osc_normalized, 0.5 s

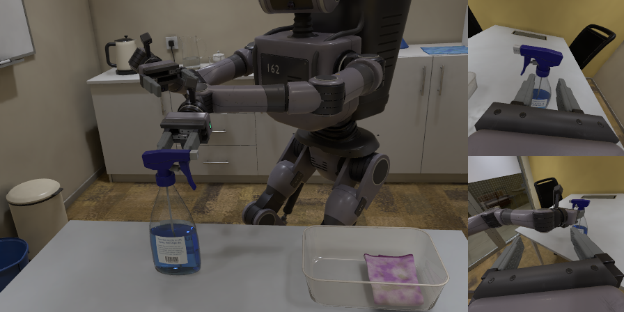R 573 82 294, 4 98 -19, 100 -4 -1, 94. L 724 319 218, 73 62 -29, 65 -76 0, 44. Camera 1066 1029 532, -52 -76 -38, -81 59 -7

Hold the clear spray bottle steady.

[0.000, 0.001, 0.000, 0.000, 0.000, 0.000, -1.00, 0.134, 0.161, -0.082, 0.003, 0.014, -0.014, 0.07]
